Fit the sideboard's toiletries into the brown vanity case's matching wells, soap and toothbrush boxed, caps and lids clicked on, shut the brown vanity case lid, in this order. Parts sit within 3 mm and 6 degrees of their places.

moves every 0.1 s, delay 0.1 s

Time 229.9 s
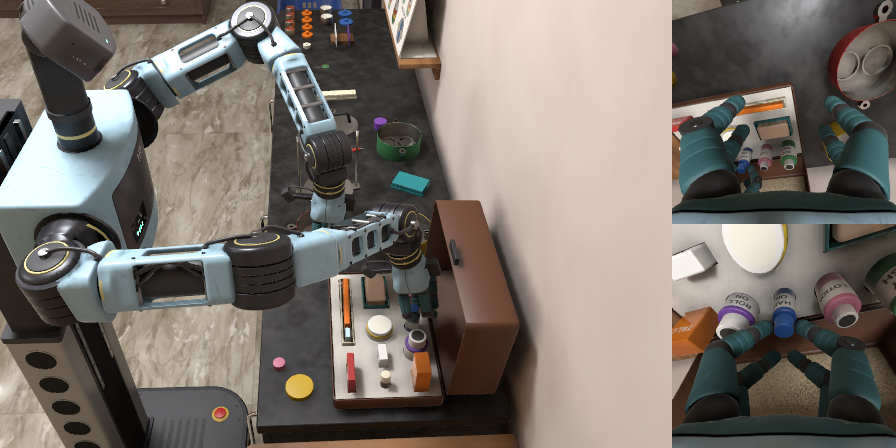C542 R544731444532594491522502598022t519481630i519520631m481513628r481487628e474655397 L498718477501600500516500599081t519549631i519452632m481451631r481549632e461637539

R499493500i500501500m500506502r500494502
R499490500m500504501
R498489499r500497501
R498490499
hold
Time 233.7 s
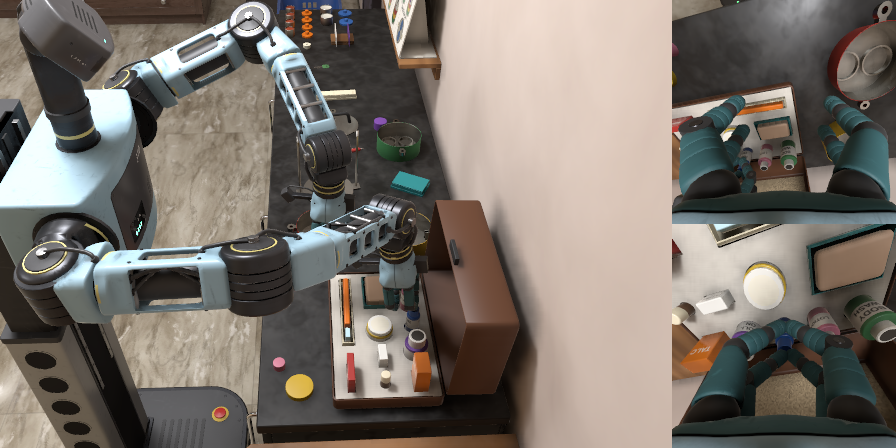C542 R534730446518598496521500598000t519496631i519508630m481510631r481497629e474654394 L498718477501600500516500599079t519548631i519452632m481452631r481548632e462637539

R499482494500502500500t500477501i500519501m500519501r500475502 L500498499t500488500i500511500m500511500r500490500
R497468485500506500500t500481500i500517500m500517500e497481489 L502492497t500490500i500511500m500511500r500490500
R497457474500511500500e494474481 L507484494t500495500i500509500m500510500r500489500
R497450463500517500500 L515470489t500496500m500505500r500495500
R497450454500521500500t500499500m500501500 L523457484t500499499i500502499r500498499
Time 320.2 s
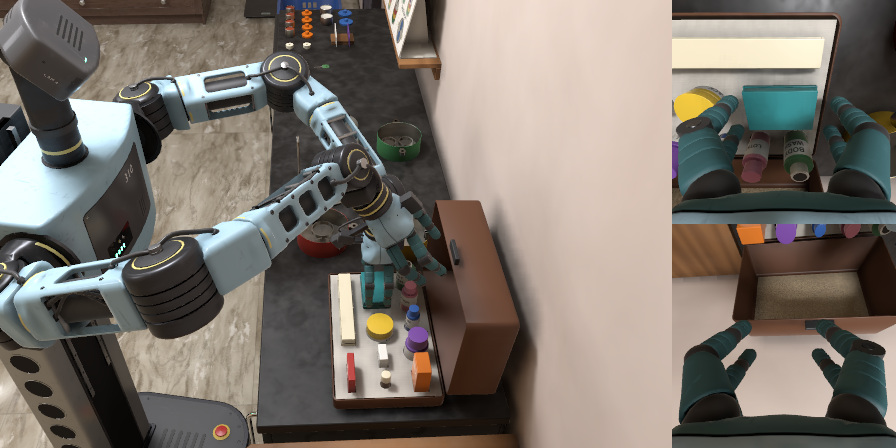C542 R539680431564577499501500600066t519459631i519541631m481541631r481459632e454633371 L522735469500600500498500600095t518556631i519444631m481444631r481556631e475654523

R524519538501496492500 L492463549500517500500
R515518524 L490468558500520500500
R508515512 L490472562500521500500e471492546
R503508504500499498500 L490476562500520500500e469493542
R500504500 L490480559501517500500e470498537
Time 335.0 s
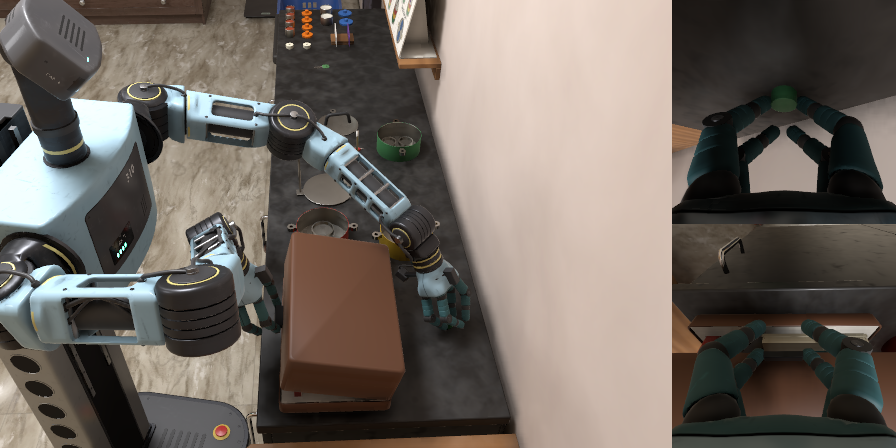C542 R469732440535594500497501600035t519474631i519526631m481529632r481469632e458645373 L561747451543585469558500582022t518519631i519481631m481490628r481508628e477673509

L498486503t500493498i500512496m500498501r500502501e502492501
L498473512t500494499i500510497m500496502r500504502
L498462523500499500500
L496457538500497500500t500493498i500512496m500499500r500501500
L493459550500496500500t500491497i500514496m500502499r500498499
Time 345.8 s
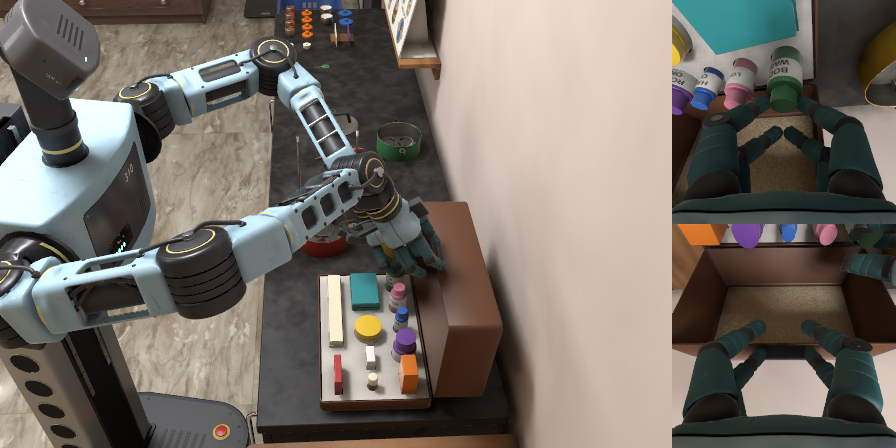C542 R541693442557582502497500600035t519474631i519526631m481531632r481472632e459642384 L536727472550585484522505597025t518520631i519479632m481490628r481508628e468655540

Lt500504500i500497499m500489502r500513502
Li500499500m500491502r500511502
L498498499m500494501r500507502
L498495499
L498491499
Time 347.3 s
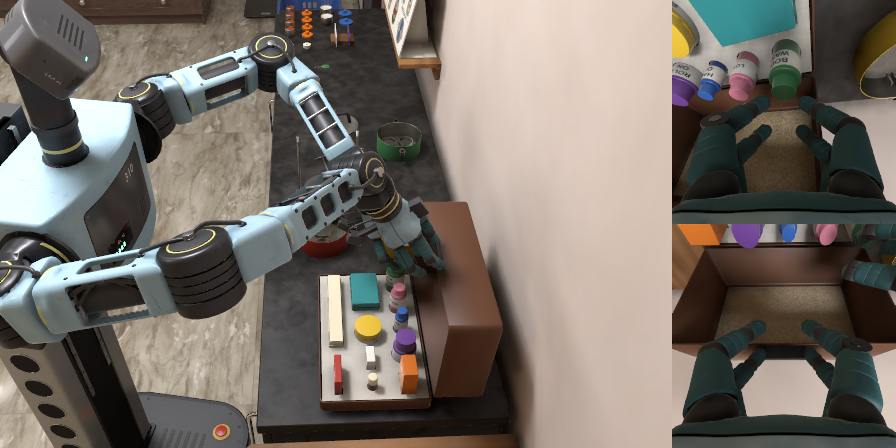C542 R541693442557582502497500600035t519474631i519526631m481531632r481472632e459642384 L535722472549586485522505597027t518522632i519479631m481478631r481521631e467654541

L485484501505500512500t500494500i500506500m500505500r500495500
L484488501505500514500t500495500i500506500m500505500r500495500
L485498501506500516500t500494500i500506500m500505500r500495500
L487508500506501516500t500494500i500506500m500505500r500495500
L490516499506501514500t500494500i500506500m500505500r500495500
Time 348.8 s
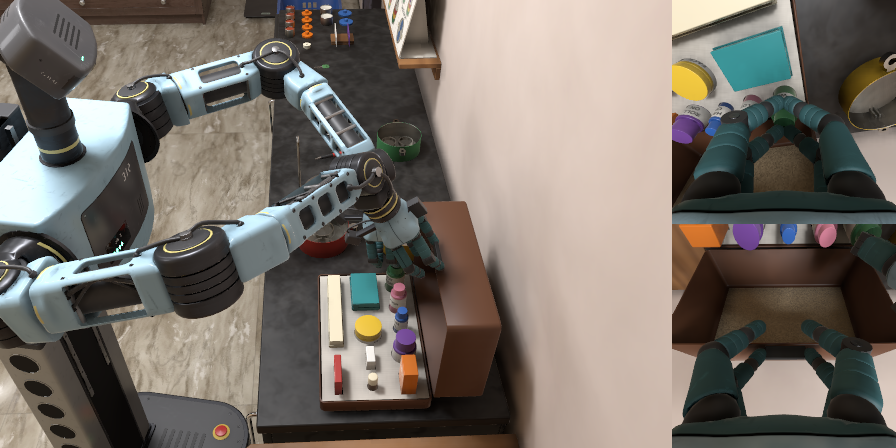C542 R540693442557582502497500600035t519474631i519526631m481531632r481472632e459642384 L527727473519598495522500598000t518505632i519493632m481493630r481507630e471653533

Lt500496498
L500513500i500507496
L499509500
L499506500t500496498
L499503500t500497498i500506497
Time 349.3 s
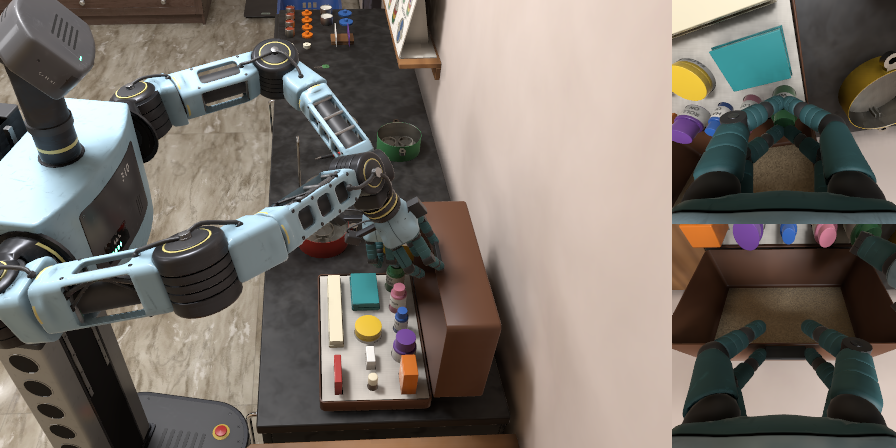C542 R541693442557582502497500600035t519474631i519526631m481531632r481472632e459642384 L527727473520598496522500598000t518505632i519493632m481493630r481507630e471653533

hold
hold
hold
L499500500t500498499i500504498m500504499r500497499
L498497500t500503500i500498499m500499500r500501500
L499492501500501500500t500509500i500492500m500495501r500506501
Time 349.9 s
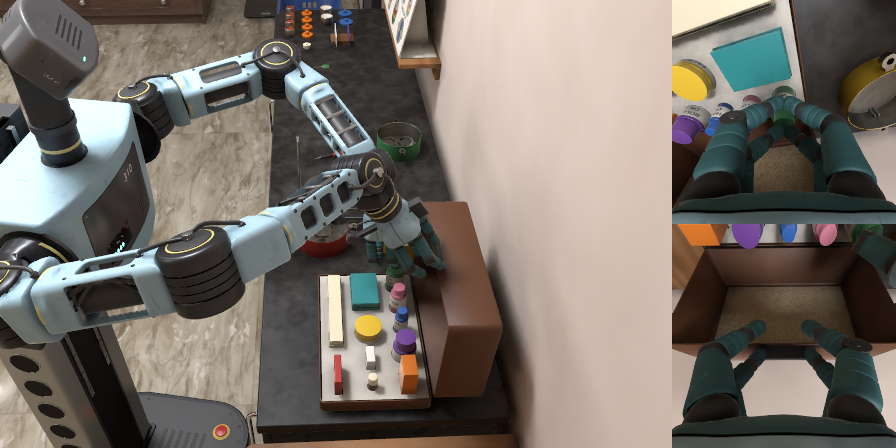C542 R541693442557582502497500600035t519474631i519526631m481531632r481472632e459642384 L527727473518598496522500598000t518506631i519493631m481493631r481507630e471653533

L499486504500502498500t500510500i500491500m500493501r500507501
L499478511499506495500t500507500m500494500
L499473519498510492500t500502500r500503500e483489527
L500474527496513489500i500499500
L501478532495516487500
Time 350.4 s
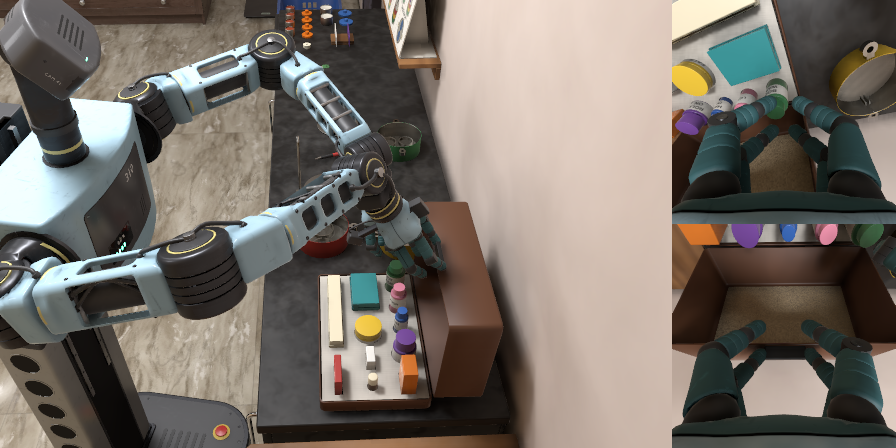C542 R541693442557582502497500600035t519474631i519526631m481531632r481472632e459642384 L528720478524597493530500596015t518516631i519484631m481486631r481513631e468651538

L502483534495517486500t500499500i500501500
L502486536494517486500
L502488537494516487500t500499500i500501500
L502490537494515489500i500501500
L502492531495512491500
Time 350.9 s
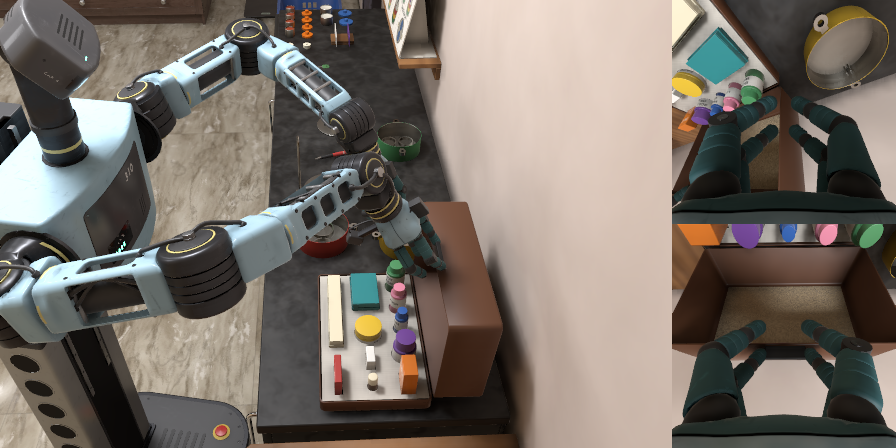C542 R541693442557582502497500600035t519474631i519526631m481531632r481472632e459642384 L529713493538589477552500586013t518515631i519485631m481486631r481514631e454652556

L502494523496508494500
L501496513
hold
hold
hold
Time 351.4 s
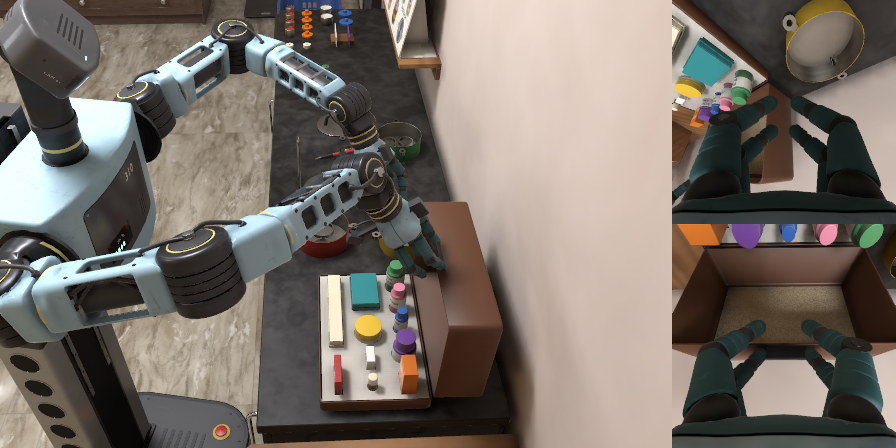C542 R541693442557582502497500600035t519474631i519526631m481531632r481472632e459642384 L530711501542585469559500580012t518514631i519486631m481486631r481514631e445655562

R492499497 L498499498
R484499497500501500500
R470501497500501501500
R458503497500501502500
R449508497500500503500e493488479
R445512497500500504500e492487481
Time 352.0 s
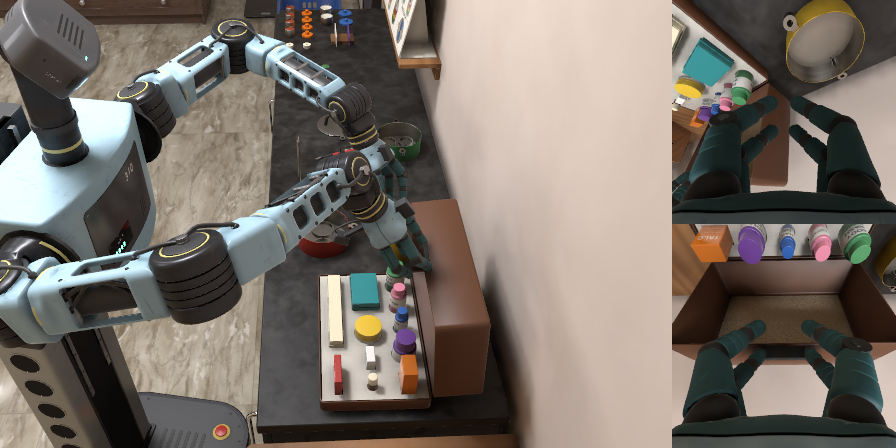C542 R533694442557582502498500600035t519474631i519526631m481531632r481472632e457639379 L530711501542586469559500580012t518514631i519486631m481486631r481514631e445655562

R445518497499500504500
R446522497499500505500
R448527497
R451532497500501505500
R454537497500501505500
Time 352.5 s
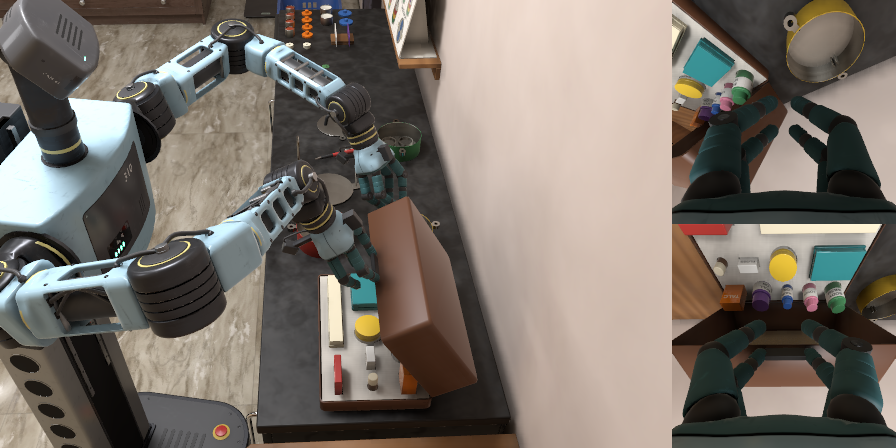C542 R511701441553585501497500600035t519474631i519526631m481531632r481472632e455635371 L530711501542586469559500580012t518514631i519486631m481486631r481514631e445656562

R458540498500500505500
R462544498500500505500e505512502
R466547498500500505500
R471549498
R476549498499500504500
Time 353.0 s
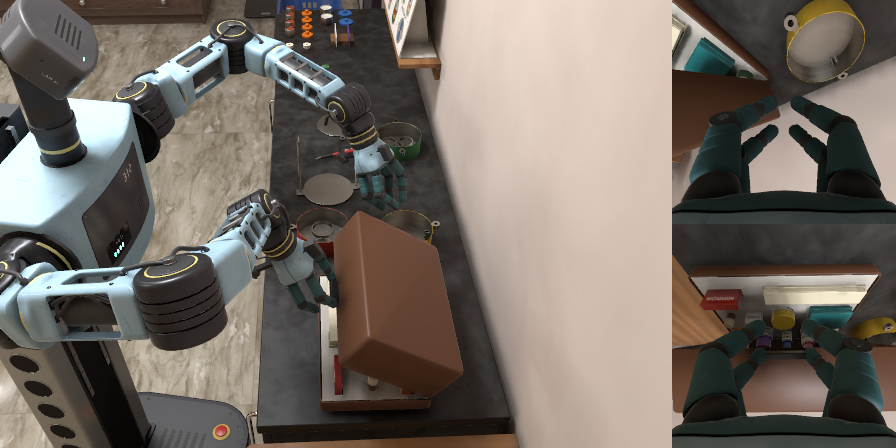C542 R494718441548588502497500600035t519474631i519526631m481531632r481472632e456639370 L530711500542586469559500580012t518514631i519486631m481486631r481514631e445656562

R482544499499500504500
R487538499
R491531499500500503500
R493526499
R495522499e503512507
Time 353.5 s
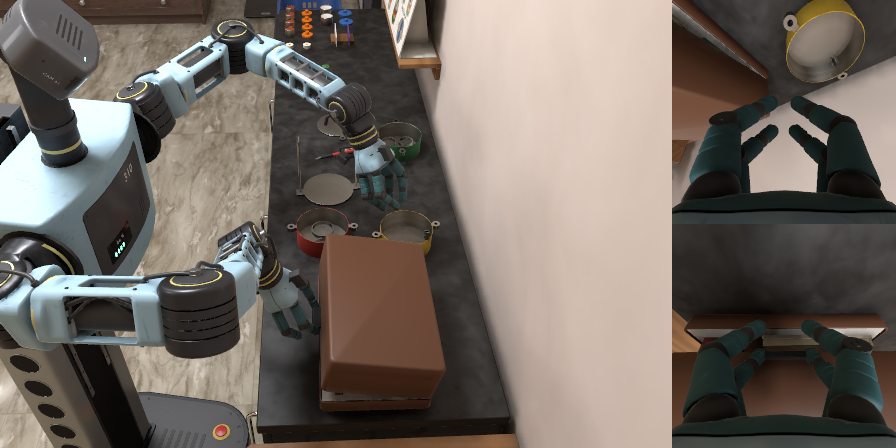C542 R486736441544590501497500600035t519474631i519526631m481531632r481472632e459649374 L530711500542586469559500580012t518514631i519486631m481486631r481514631e445656562

R496520499500500501500
R497517499
R497514499
R498512499
R498507499
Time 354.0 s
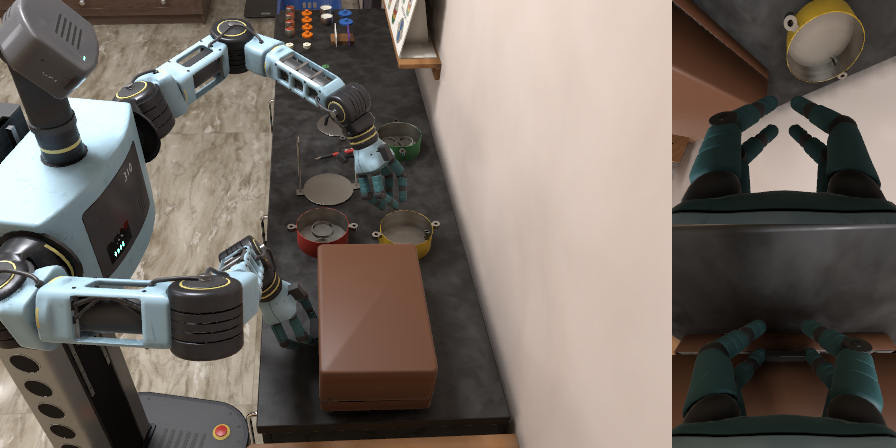C542 R485744441543590501497500600035t519474631i519526631m481531632r481472632e460654376 L530711501542586469559500581012t518514631i519486631m481486631r481514631e445655562

hold
R498506499500500502500
hold
hold
hold
R498504499t500488500i500513500m500469488r500529488
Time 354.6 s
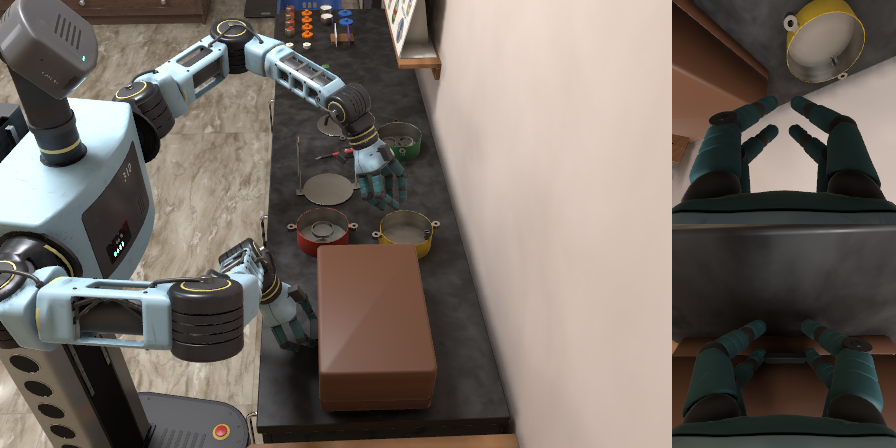C542 R485745441544590501497500600035t519474631i519526631m481530632r481471632e460654376 L530711501542586469559500580012t518514631i519486631m481486631r481514631e446655562

R498503499t500476500i500525500m500481495r500517495
R498502498t500475500i500526500m500488498r500510498
R498501498m500492499r500506500
R498500498m500497500r500501501
Rm500501501r500497501
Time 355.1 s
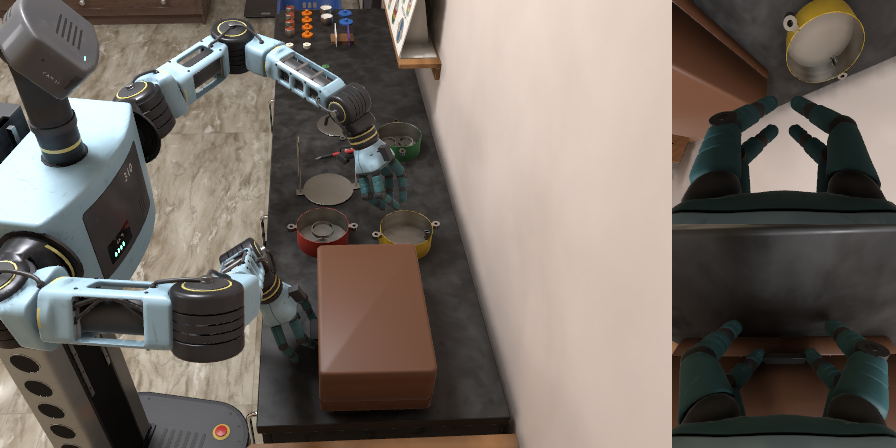C542 R485745441543590501497500600088t519447631i519552632m481531632r481469632e460654376 L530711501542586469559500581012t518514631i519486631m481486631r481514631e445655562

R499499498t500499500m500505502r500493502
Rm500509501r500489501
R499498499500501499500m500512500r500483499
R499498499500501498500m500516499r500484498
R496498499m500514498r500487498
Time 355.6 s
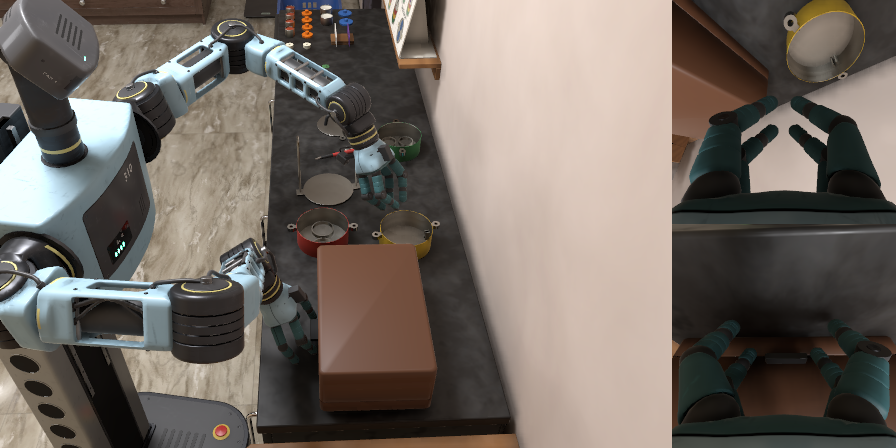C542 R485745440543590501498500600091t519446631i519554631m481542633r481456633e460654375 L530711500542586469559500580012t518514631i519486631m481486631r481514631e445655562

R493497499
R487493499
R482487499
R479476499
R480465499e495477494
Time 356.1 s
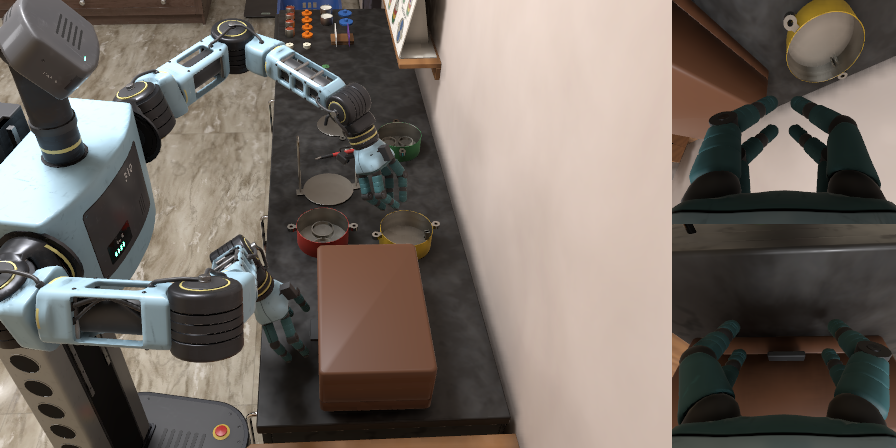C542 R481742440544590501498500600091t519446631i519554631m481553631r481446631e460653375 L530711501542586469559500580012t518514631i519486631m481486631r481514631e445655562

R484456499e493471492
R488453499
R492460499
R495472499
R498485499
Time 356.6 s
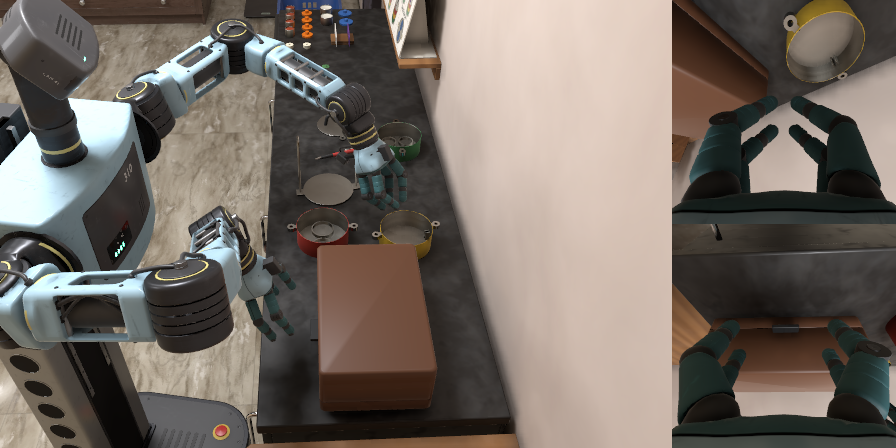C542 R476725440544590501498500600091t519446631i519554631m481553631r481446631e457642372 L530711501542586469559500580012t518514631i519486631m481486631r481514631e445656562

hold
R499497500
hold
hold
R499500499
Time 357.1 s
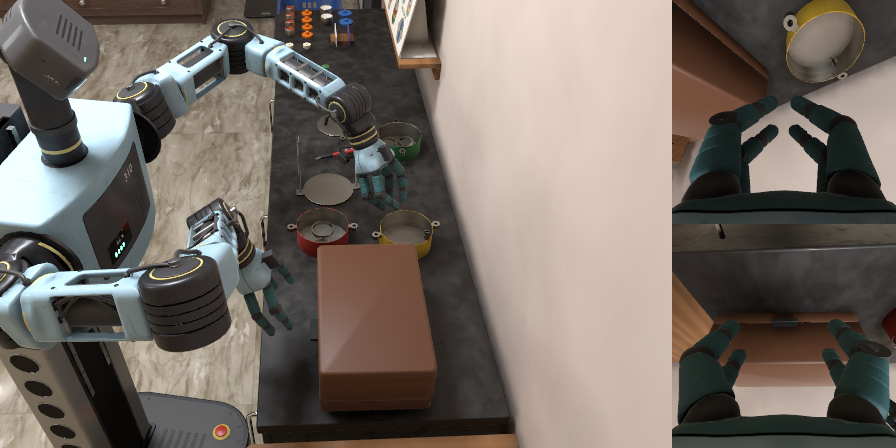C542 R475722440544590501498500600091t519446631i519554631m481553631r481446631e456640371 L530711501542586469559500580012t518514631i519486631m481486631r481514631e445656562

hold
hold
hold
hold
hold
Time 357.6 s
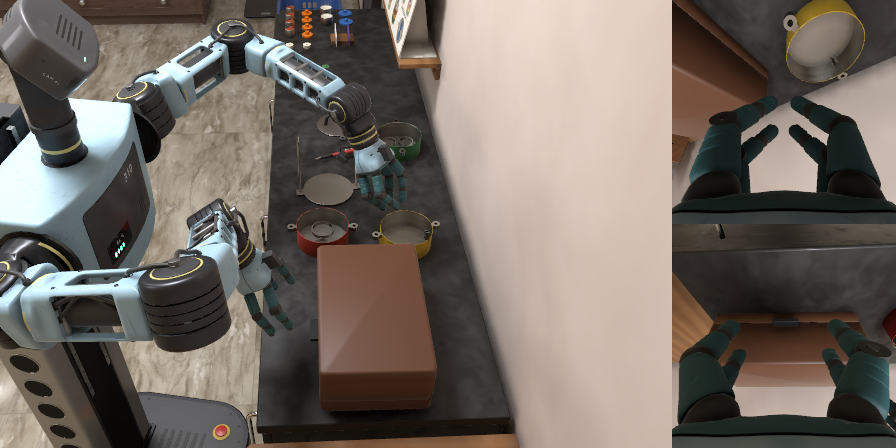C542 R475722440544590501498500600091t519446631i519554631m481553631r481446631e456640371 L530711501542586469559500580012t518514631i519486631m481486631r481514631e445656562

hold
hold
hold
hold
hold
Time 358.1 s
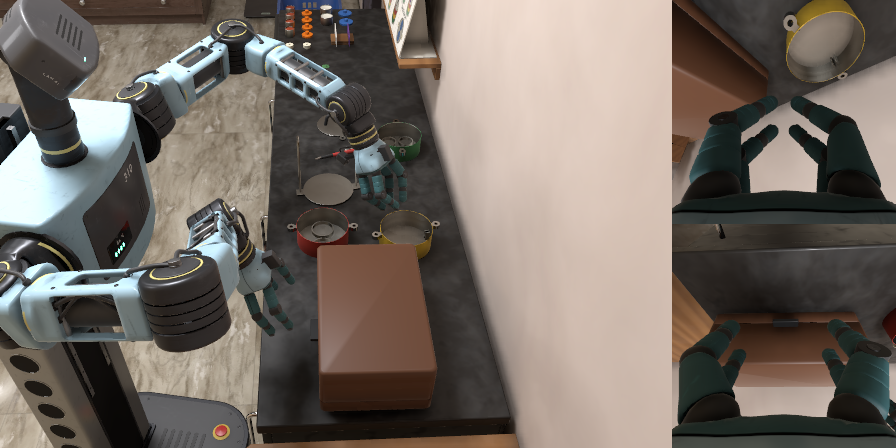C542 R475722440544590501498500600091t519446631i519554631m481553631r481446631e456640371 L530711501542586469559500580012t518514631i519486631m481486631r481514631e445656562

done
